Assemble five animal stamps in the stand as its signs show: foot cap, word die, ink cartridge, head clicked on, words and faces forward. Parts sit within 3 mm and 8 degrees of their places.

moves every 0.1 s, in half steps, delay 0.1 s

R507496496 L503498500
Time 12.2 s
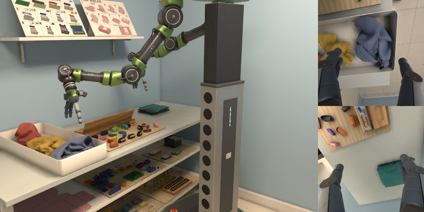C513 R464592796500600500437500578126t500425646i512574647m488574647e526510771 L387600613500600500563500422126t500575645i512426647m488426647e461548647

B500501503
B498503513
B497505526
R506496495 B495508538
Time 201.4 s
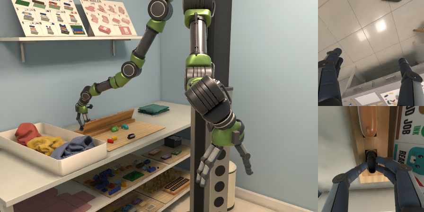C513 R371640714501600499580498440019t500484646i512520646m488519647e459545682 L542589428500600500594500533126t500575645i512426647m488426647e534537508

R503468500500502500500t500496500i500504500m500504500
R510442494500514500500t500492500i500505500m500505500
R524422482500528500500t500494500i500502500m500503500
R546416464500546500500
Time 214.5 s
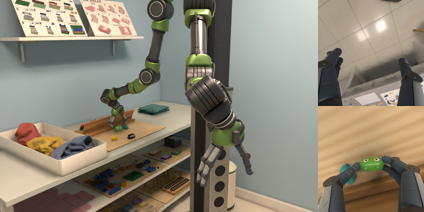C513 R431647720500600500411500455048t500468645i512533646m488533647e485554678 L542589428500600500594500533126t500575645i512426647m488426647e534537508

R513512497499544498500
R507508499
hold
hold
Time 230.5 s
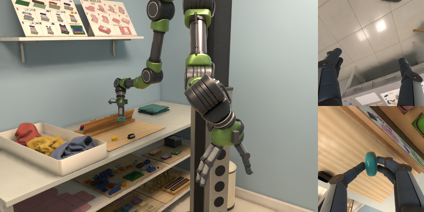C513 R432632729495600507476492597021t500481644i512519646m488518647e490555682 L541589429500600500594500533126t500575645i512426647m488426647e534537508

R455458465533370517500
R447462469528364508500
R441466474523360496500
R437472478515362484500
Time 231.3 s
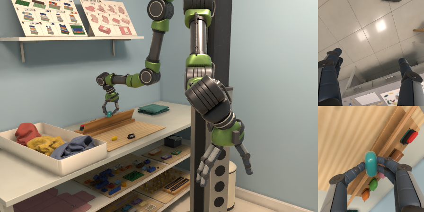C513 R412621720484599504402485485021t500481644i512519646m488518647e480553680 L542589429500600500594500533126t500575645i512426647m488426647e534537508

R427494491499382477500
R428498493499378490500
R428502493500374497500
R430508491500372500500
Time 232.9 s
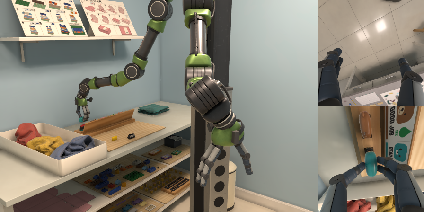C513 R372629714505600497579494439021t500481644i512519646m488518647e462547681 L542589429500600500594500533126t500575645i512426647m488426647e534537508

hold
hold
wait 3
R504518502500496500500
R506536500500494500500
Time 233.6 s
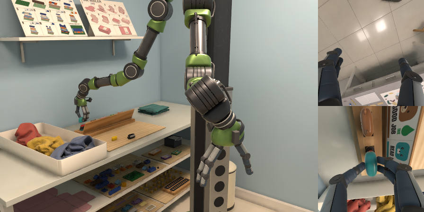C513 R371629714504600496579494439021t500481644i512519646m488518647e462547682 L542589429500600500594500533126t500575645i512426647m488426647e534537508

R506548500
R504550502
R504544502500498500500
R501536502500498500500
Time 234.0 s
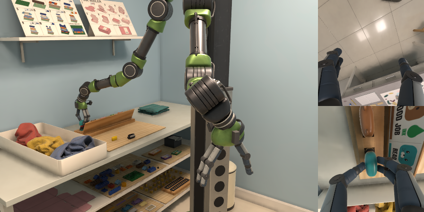C513 R372636714505600497580494441021t500481644i512519646m488518647e459545683 L542589429500600500594500533126t500575645i512426647m488426647e534537508

R501532502t500527487
R501530502
R501530502
R504538499
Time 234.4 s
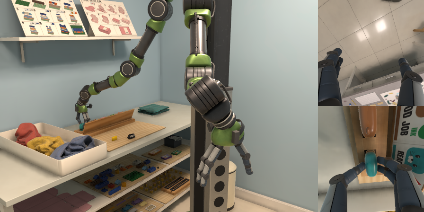C513 R371640714504600497581495441021t500481644i512519646m488519647e456543684 L542589428500600500594500533126t500575645i512426647m488426647e534537508

R504538502t500528486i500477491m500475489
hold
hold
hold
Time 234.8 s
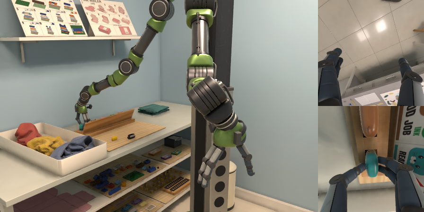C513 R371641714504600497581495442021t500483643i512521645m488520646e453541685 L543590428500600501594500533126t500575645i512426647m488426647e534537509

hold
hold
R509516498t500513495i500487497m500485496
R509502498502500499500t500499500i500499500m500499500
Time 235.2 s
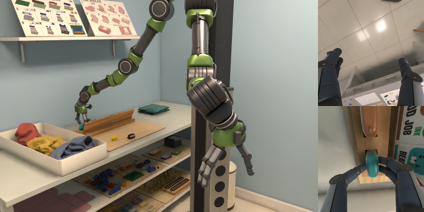C513 R371641714504600496581495442021t500483642i512522645m488521646e453541685 L542590428500600500594500533126t500575645i512426647m488426647e534538509

R509500498t500499500i500501500m500501500
R507498499t500498500i500503500m500503500
R504482502t500498500i500504500m500504500
R503464503500502503500t500491501i500508500m500508500
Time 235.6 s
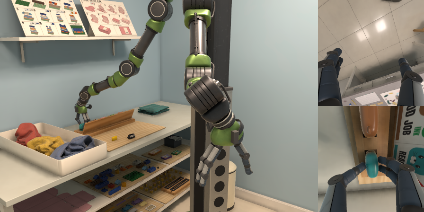C513 R371641714505600497581494442026t500480643i512524646m488523646e457544683 L541589429500600500594500533126t500575645i512426647m488426647e534537508

R511440501500518503500t500482502i500513500m500514500
R527422498501540504500t500484502
R553418492503566503500i500507501
R575422486503584503500t500496501
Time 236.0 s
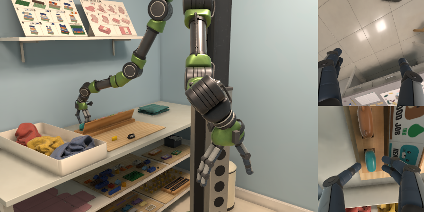C513 R373631713503600497574496432054t500464645i512536646m488536646e465548680 L542589429500600500594500533126t500575645i512426647m488426647e534537508

R595432482504594502500t500498501i500502501
R607442480504600502500i500501500
R615454478503600500500t500499500
R618466479503600500500
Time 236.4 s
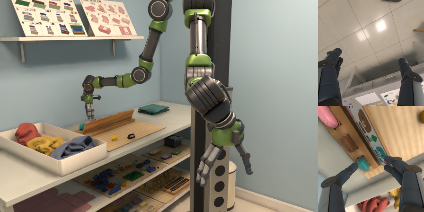C513 R388621710500600498532498405059t500461646i512538647m488537646e479553675 L542589428500600500594500533126t500575645i512426647m488426647e534537508

R612476478503594497500
R604484480503584497500
R581492484503562497500
R559498489502540499500
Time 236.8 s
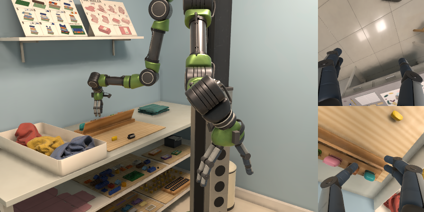C513 R405617706499600500482499402060t500461645i512538647m488537646e488555672 L542589428500600500594500533126t500575645i512426647m488426647e534537508

hold
R516500500
hold
hold
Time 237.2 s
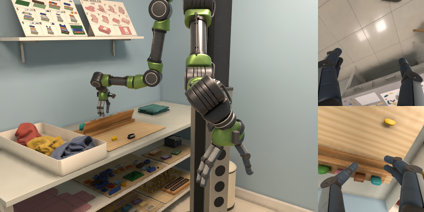C513 R410616705499600500470500405060t500461645i512538647m488537646e490556672 L542589428500600500594500533126t500575645i512426647m488426647e534537508

hold
hold
hold
hold
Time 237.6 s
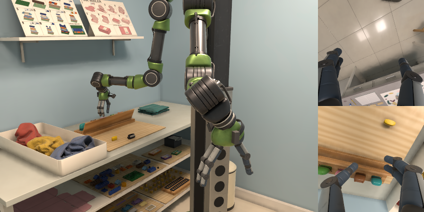C513 R411616705499600500470500405060t500461645i512538647m488537646e490556672 L542589428500600500594500533126t500575645i512426647m488426647e534537508

hold
hold
hold
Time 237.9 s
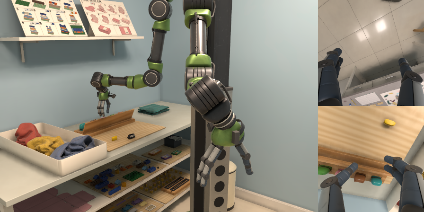C513 R411616705499600500470500405060t500461645i512538647m488537646e490556672 L542589428500600500594500533126t500575645i512426647m488426647e534537508

hold
hold
hold
hold
hold
hold
hold
hold
hold
hold
R501500502
done
